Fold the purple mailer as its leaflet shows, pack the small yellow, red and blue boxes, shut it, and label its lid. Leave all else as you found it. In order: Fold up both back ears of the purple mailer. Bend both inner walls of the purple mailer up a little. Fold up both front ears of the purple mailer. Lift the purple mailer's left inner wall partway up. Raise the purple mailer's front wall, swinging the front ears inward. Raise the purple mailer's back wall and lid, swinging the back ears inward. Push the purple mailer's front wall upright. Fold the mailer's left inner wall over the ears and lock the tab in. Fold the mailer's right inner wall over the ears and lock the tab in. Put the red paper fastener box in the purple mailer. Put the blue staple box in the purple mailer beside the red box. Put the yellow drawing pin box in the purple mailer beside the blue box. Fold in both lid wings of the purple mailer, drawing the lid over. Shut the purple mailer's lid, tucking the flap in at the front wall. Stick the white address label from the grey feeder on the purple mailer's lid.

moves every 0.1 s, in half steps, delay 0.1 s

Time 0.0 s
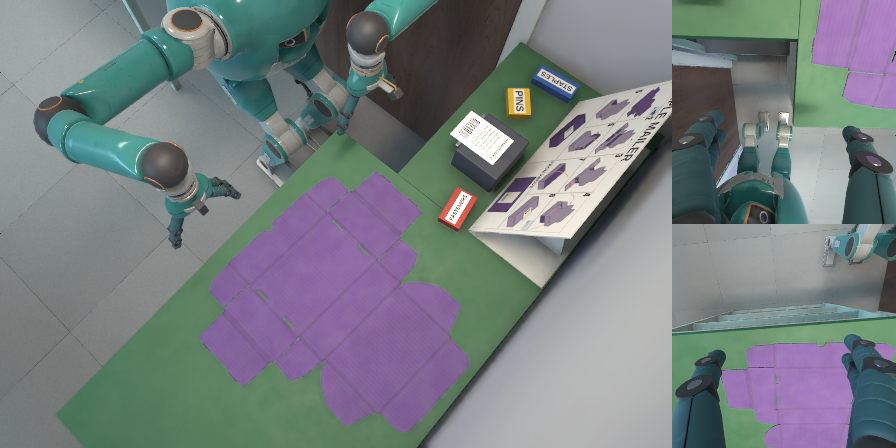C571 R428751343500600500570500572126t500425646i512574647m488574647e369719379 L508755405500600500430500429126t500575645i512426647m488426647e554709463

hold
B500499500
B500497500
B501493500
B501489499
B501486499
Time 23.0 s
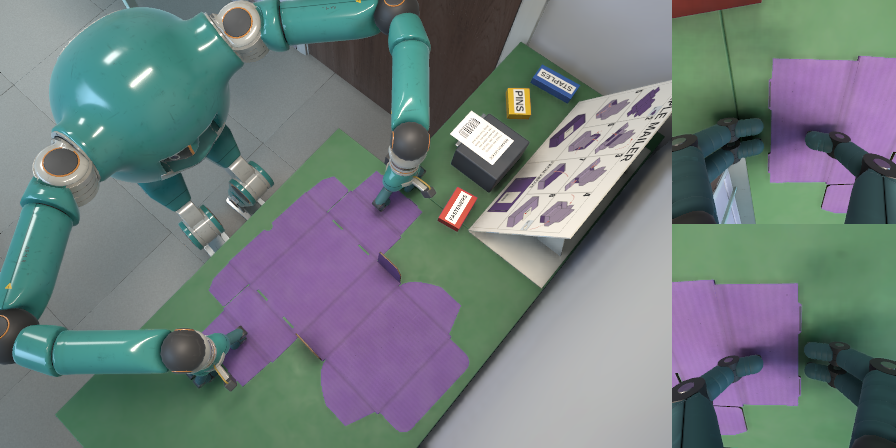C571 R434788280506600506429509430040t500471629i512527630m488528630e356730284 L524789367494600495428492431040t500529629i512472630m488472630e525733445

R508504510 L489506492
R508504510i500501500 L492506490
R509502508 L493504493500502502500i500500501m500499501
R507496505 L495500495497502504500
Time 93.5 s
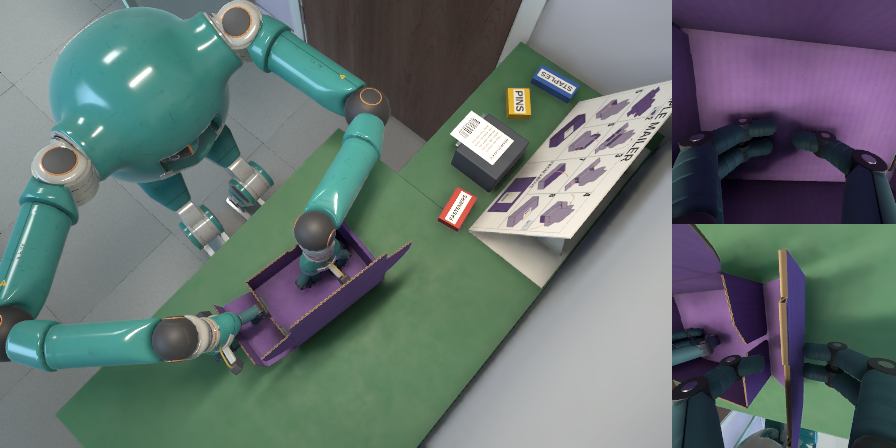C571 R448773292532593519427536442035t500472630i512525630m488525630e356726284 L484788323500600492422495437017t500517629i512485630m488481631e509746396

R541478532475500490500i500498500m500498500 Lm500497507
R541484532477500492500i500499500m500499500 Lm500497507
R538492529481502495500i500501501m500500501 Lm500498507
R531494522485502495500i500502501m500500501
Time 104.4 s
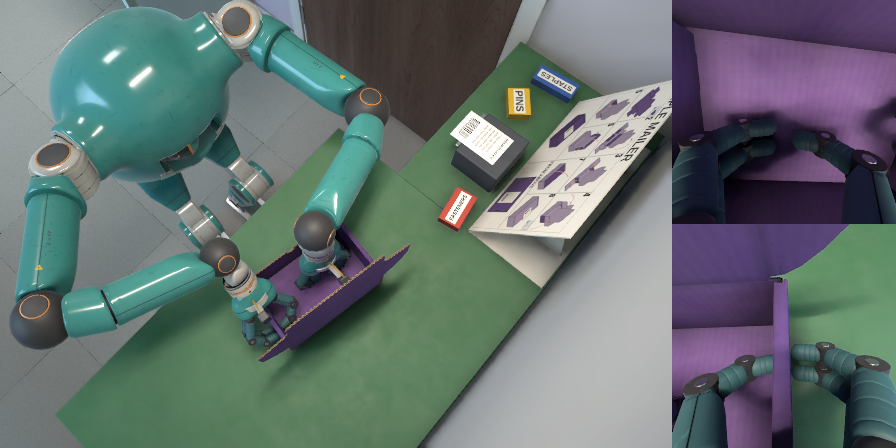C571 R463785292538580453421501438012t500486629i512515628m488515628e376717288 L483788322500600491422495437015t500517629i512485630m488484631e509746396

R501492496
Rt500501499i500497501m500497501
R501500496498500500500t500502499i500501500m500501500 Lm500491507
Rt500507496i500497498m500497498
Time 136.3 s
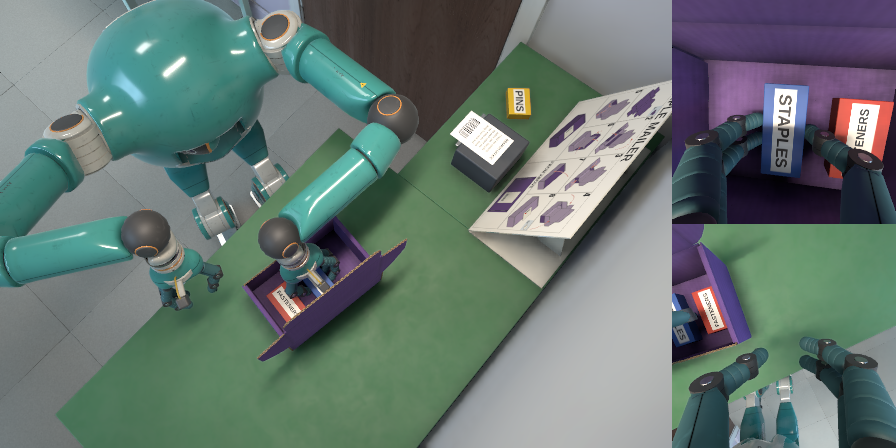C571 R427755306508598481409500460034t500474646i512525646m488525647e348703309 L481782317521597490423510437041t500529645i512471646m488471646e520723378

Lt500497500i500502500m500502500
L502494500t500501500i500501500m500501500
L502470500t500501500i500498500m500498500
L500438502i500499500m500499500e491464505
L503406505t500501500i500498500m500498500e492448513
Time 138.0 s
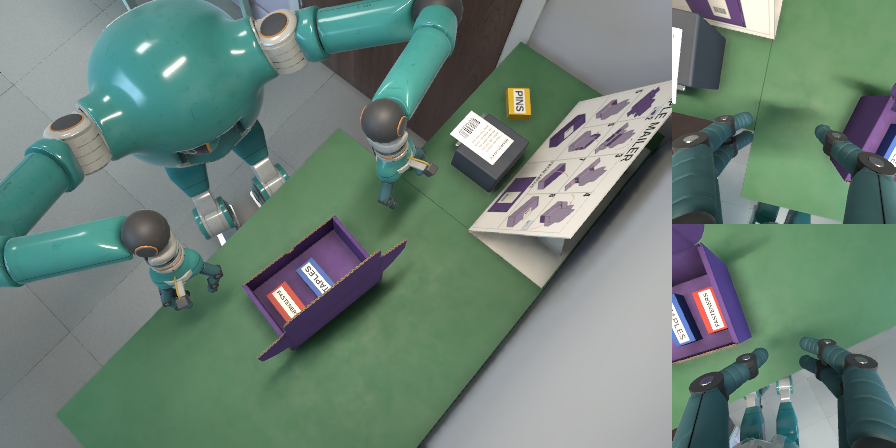C571 R427755306508598481409500460034t500474646i512525646m488525647e348703309 L531755364521598493449505414070t500544646i512457647m488457646e543715436

L591500585500480500500t500504500i500496500m500496500
L593500583498482502500
L593500585498482502500t500504500i500496500m500496500
L593504585498480500500
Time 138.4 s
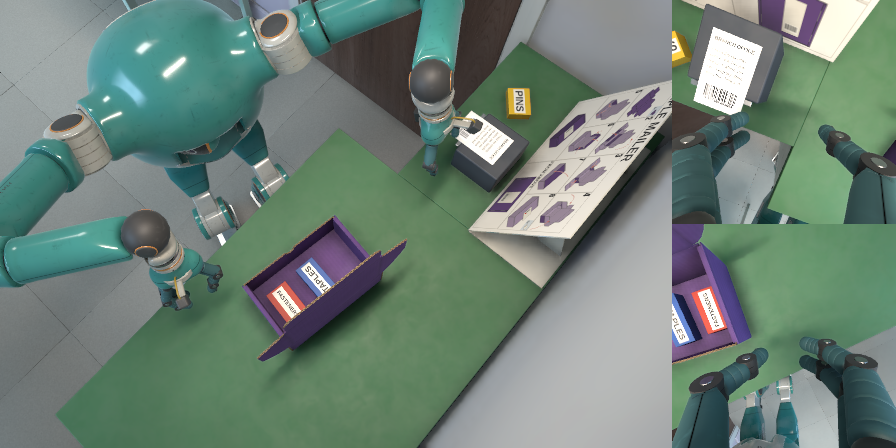C571 R427755306508598481409500460034t500474646i512525646m488525647e348703309 L551755382521598495462503408078t500548646i512453647m488453646e542719457

L593510585498480500500t500503500i500497500m500497500
L591518583498482500500
L591522585500482500500t500503500i500497500m500497500
L591526585500480500500
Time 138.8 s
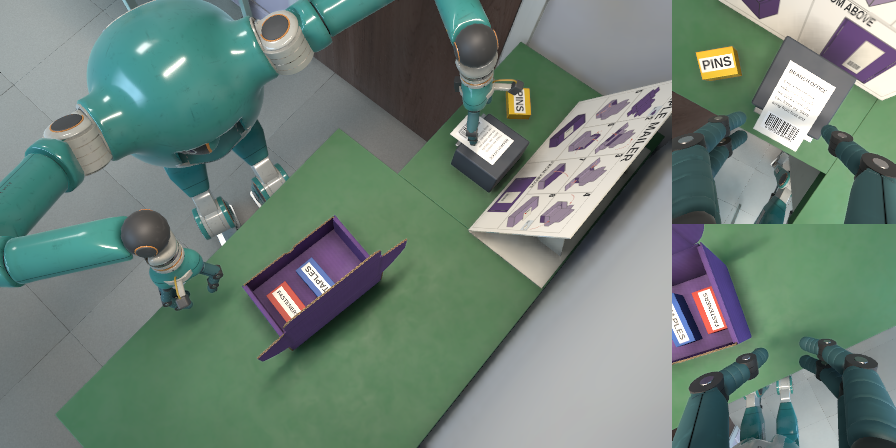C571 R427755306508598481409500460034t500474646i512525646m488525647e348703309 L571758401521598497476502403084t500551646i512450647m488450647e537722471

L591528583498480500500t500503500i500497500m500497500e483512538
L590532580498482500500i500497500m500497500e487512528
L583538573498484500500m500498500e491506519
L560542551498488498500t500501500e494506513
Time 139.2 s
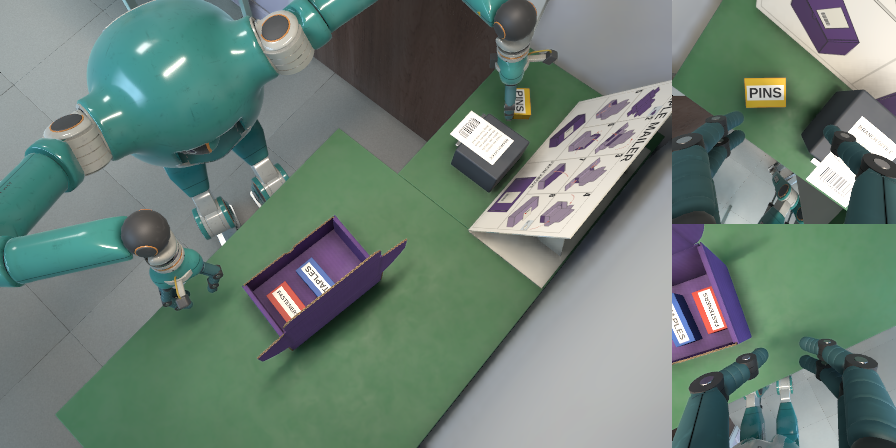C571 R427755306508598481409500460034t500474646i512525646m488525647e348703309 L591765419520598498489500401089t500554646i512447647m488447647e534724478

L532540524e499502504
L513526506
hold
L498502498
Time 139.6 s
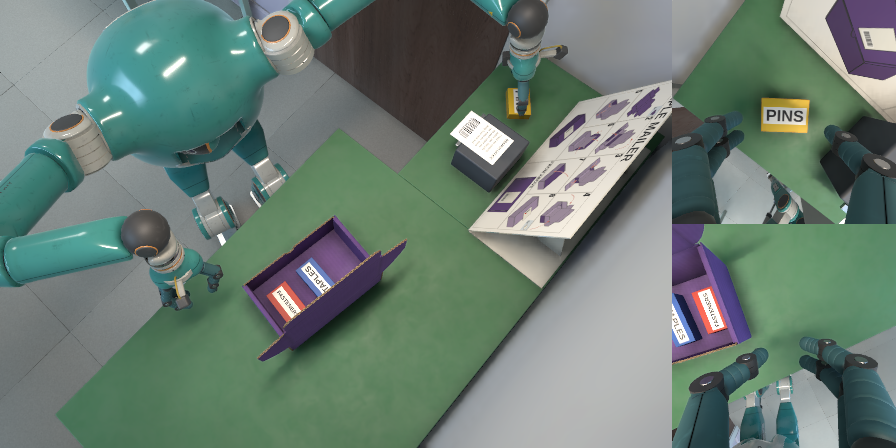C571 R427755306508598481409500460034t500474646i512525646m488525647e348703309 L596771422521598498492500400090t500554646i512447647m488447647e533724478

hold
hold
hold
L504514499502498502500
L507530497502496502500t500497500i500503500m500503500
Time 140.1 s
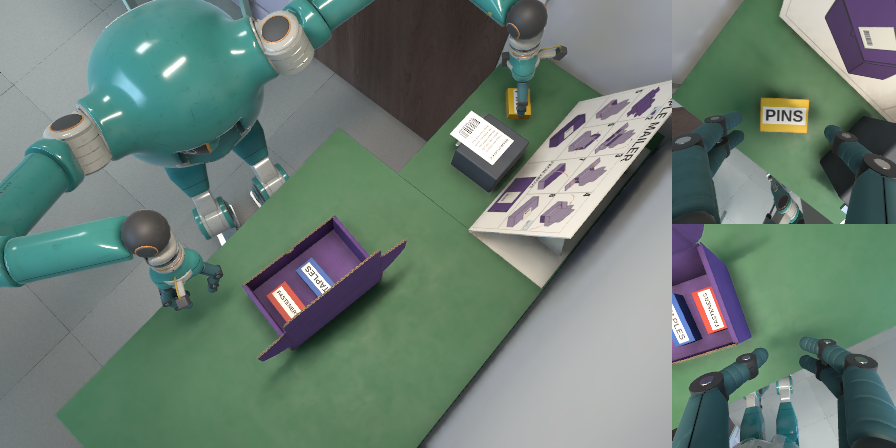C571 R427755306508598481409500460034t500474646i512525646m488525647e348703309 L595771422521598498492500400090t500554646i512447647m488447647e533724479

L509544497t500496500
L510548500500498500500m500503500
L508540499
L506526499t500495500i500504500m500504500
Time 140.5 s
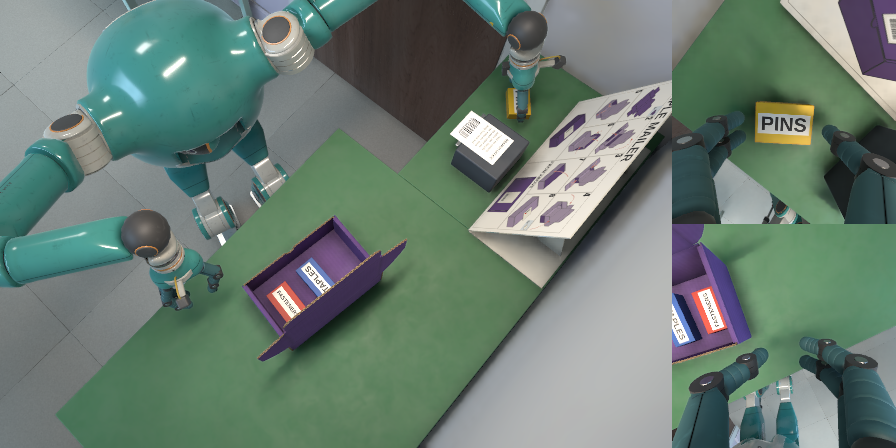C571 R427755306508598481409500460034t500474646i512525646m488525647e348703309 L597780421520598499494500400085t500551646i512449647m488449647e534724477

L502512500t500501500i500501500m500501500
Lt500498500i500504500m500504500
Lt500502500i500499500m500499500
L500500500t500498500i500504500m500504500
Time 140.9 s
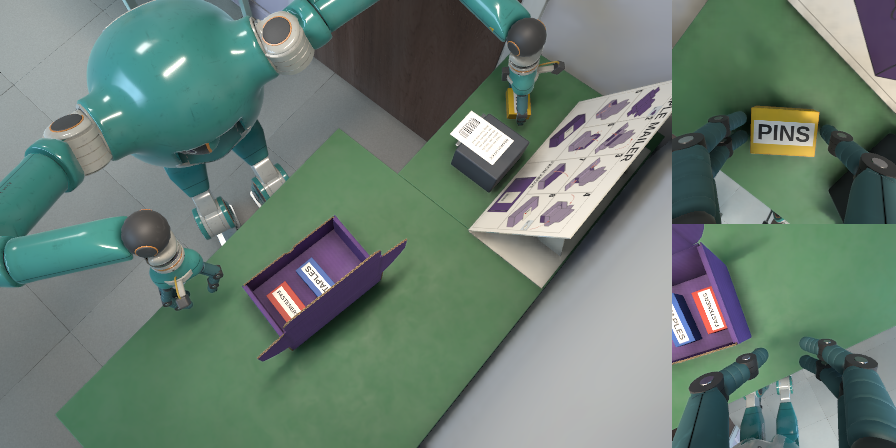C571 R427755306508598481409500460034t500474646i512525646m488525647e348703309 L598783421520598499494500400080t500549646i512452647m488452647e534724477

Lt500496500i500505500m500505500
hold
Li500505500m500505500
Lt500498500i500505500m500505500
Lt500498500i500505500m500505500
Lt500497500i500505500m500505500
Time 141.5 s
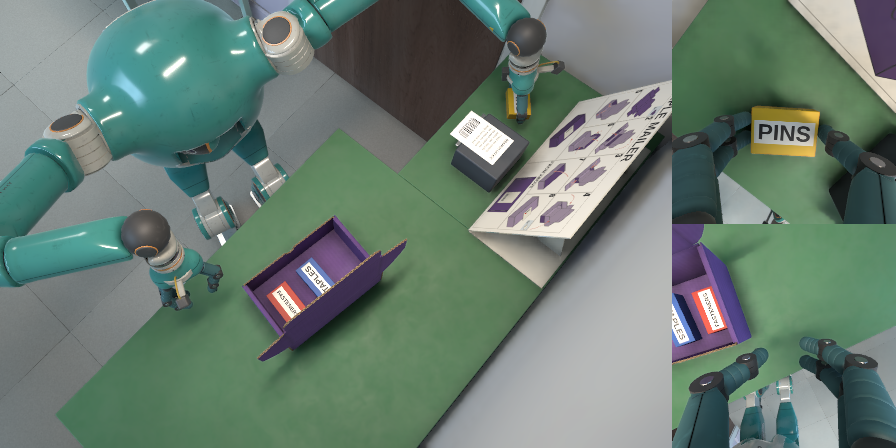C571 R427755306508598481409500460034t500474646i512525646m488525647e348703309 L598783421520598499494500400069t500545646i512459647m488459647e534724477

Lt500501500i500505500m500501500
Lt500499500i500501500m500501500
Lt500495500i500503500m500503500
L500498500t500493500m500504500
L500492500
L500480500t500494499i500504499m500505499
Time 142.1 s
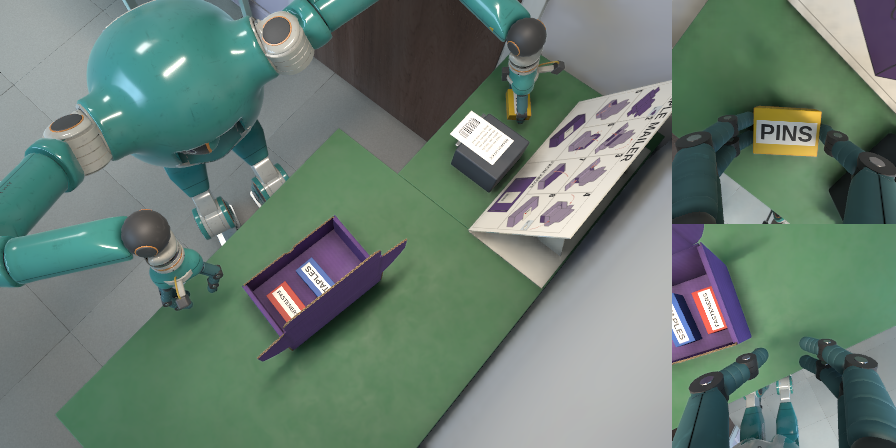C571 R427755306508598481409500460034t500474646i512525646m488525647e348703309 L598783421520598499494500400067t500545646i512461647m488461647e534724477

L500460500i500505499
L500446500
L500452500
L500466500
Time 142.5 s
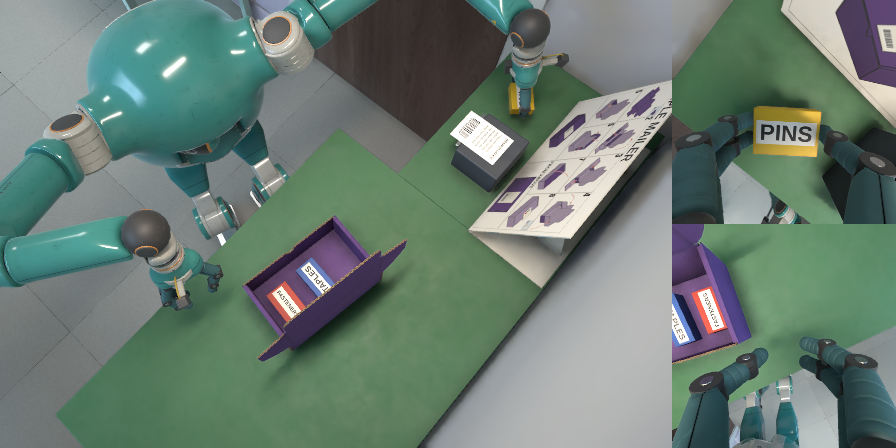C571 R427755306508598481409500460034t500474646i512525646m488525647e348703309 L598774421520598499494500400066t500544645i512462646m488461646e534723476

L500484500
L500494498
hold
hold
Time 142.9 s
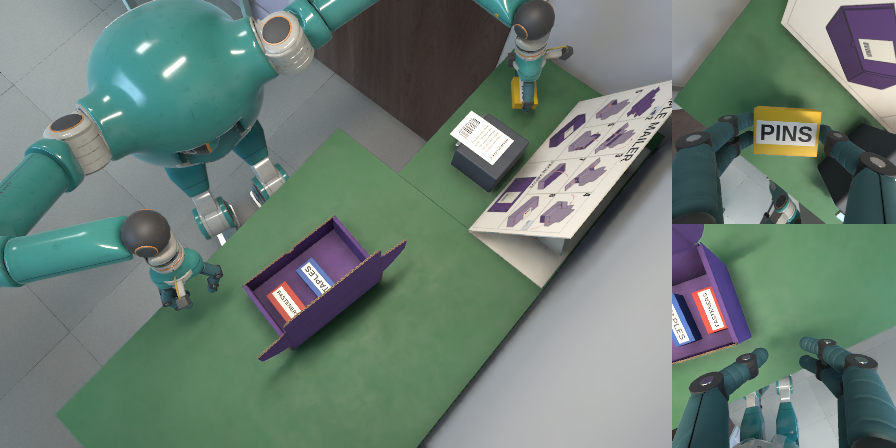C571 R427755306508598481409500460034t500474646i512525646m488525647e348703309 L598771421520598499494500400066t500544645i512462646m488462646e535723476

hold
hold
hold
L500502502
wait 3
L482480485500512498500
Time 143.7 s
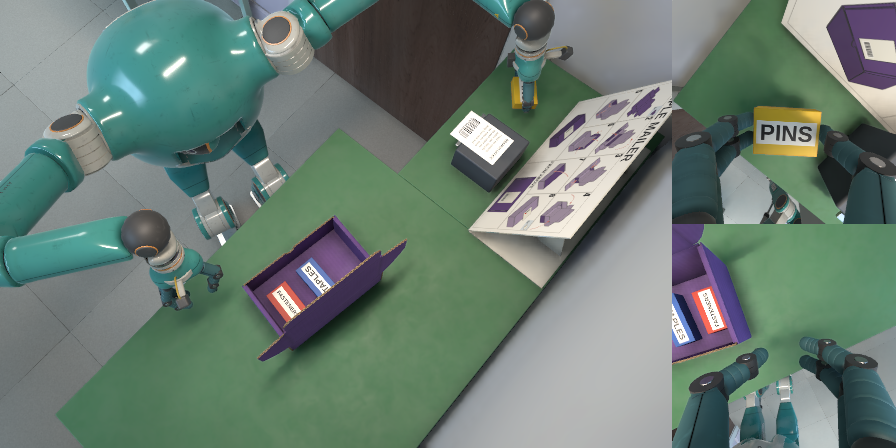C571 R427755306508598481409500460034t500474646i512525646m488525647e348703309 L598771421520598499494500400066t500544645i512462646m488462646e535723476

L463460467500524498500e502506500
L444442450500536500500
L430434437500546500500
L421444429500552500500
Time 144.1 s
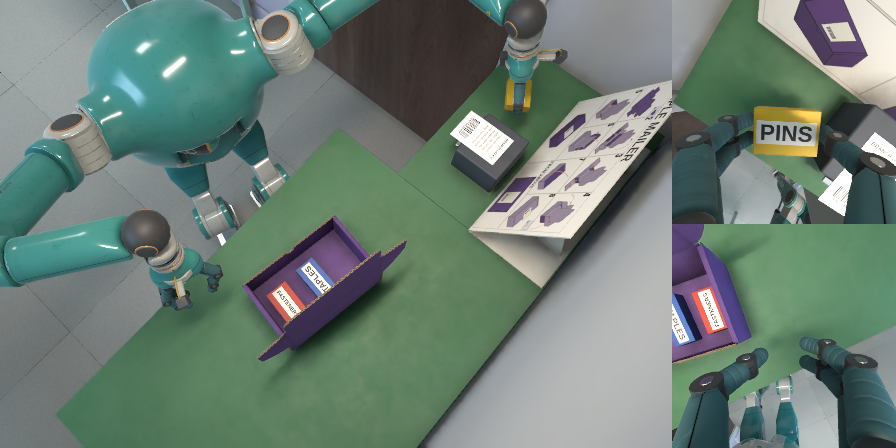C571 R427755306508598481409500460034t500474646i512525646m488525647e348703309 L589761413521598495473500404066t500544645i512462646m488461646e535723475

L419462427500554502500
L417480427500556502500
L419494427500556500500
L418500425500556500500
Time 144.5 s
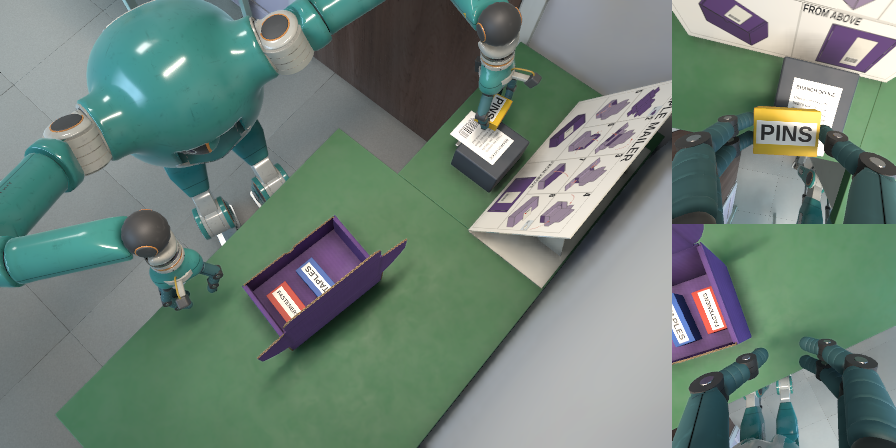C571 R427755306508598481409500460034t500474646i512525646m488525647e348703309 L571754397517598487436501423066t500544645i512462646m488462646e537722471

L420500425500554502500
L419500427500554502500
L417500427500554502500
L418500425500554502500
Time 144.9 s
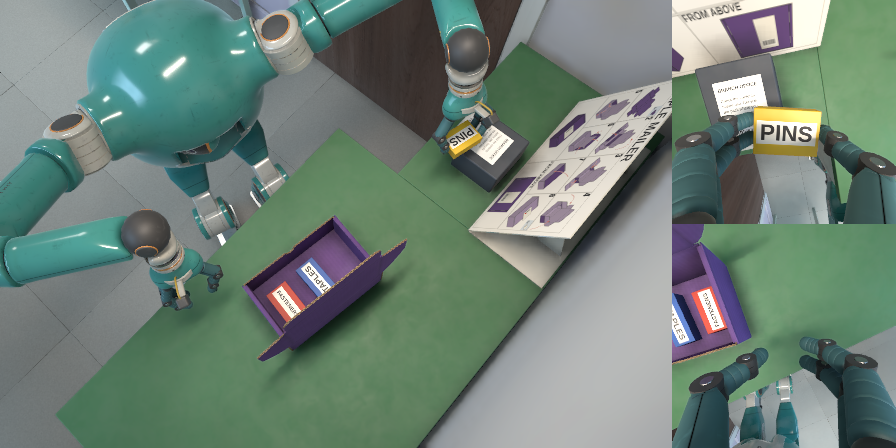C571 R427755306508598481409500460034t500474646i512525646m488525647e348703309 L555754383511598482413501451066t500544645i512462646m488462646e540720464

L420500425500554500500e513486437
L420500425500554500500
L418498425498554500500
L420500425500554502500
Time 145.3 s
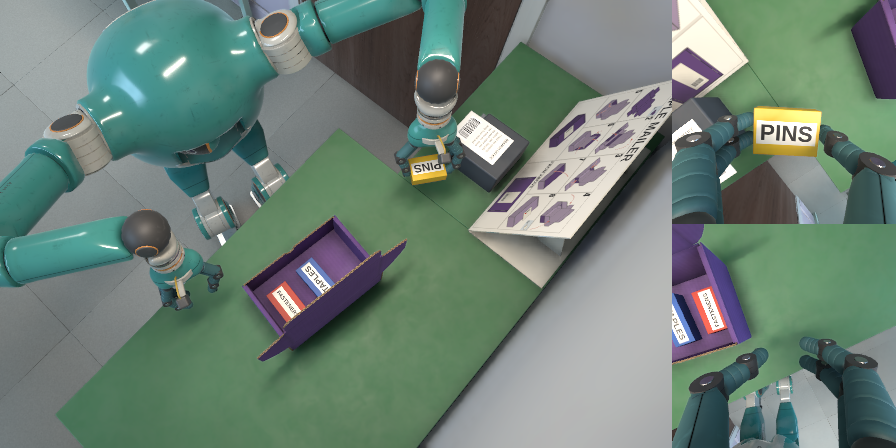C571 R427755306508598481409500460034t500474646i512525646m488525647e348703309 L536754366503598480401501490066t500544645i512462646m488462646e543718450

L420500425500554502500
L418500425500556502500e495488412
L418500425500556500500e487486409
L418500425500554500500e482490406
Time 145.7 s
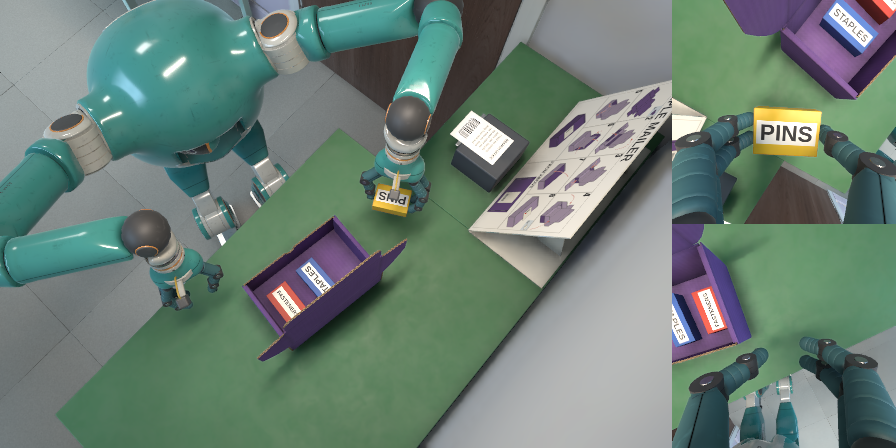C571 R427755306508598481409500460034t500474646i512525646m488525647e348703309 L518755350494598481405500531066t500544645i512462646m488462646e543715431

L420502425498552500500
L421510427498554502500
L424526432500550502500
L448566450500534500500
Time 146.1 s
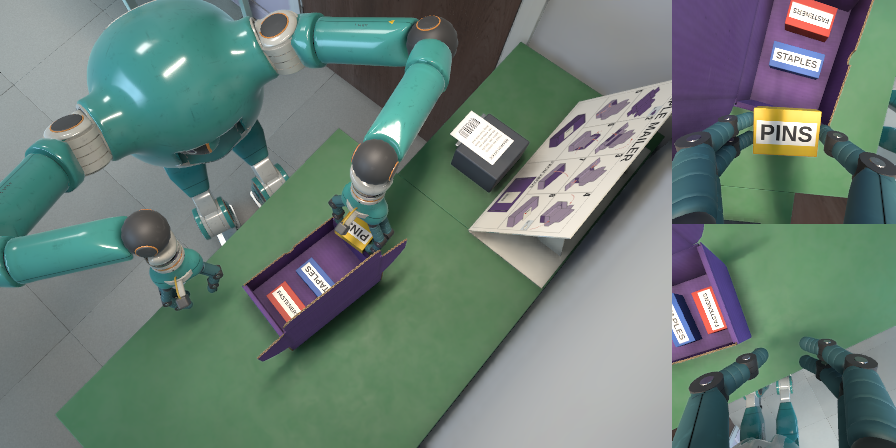C571 R427755306508598481409500460034t500474646i512525646m488525647e348703309 L498756332485598485429500571066t500544645i512462646m488462646e536715405

L474602475498518500500e499536471
L493602493
L500580500
L500554500500500500500
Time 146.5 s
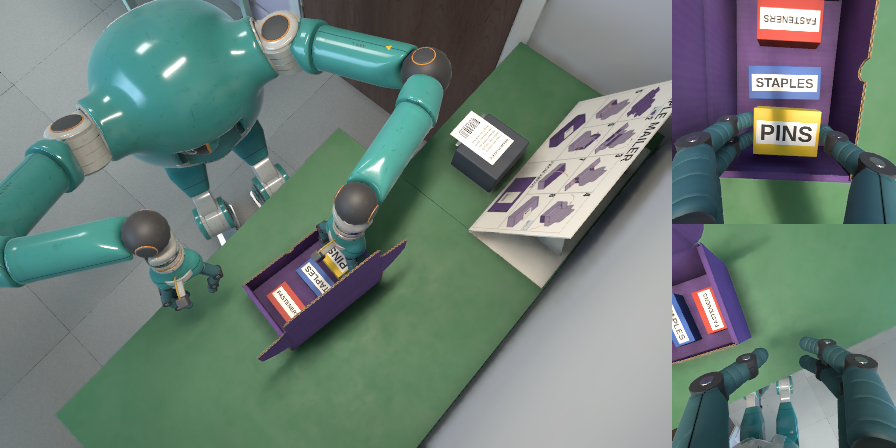C571 R427755306508598481409500460034t500474646i512525646m488525647e348703309 L492773327484598487439500579066t500544645i512462646m488462646e537721401

L500532500
L500518500
L500510502
hold
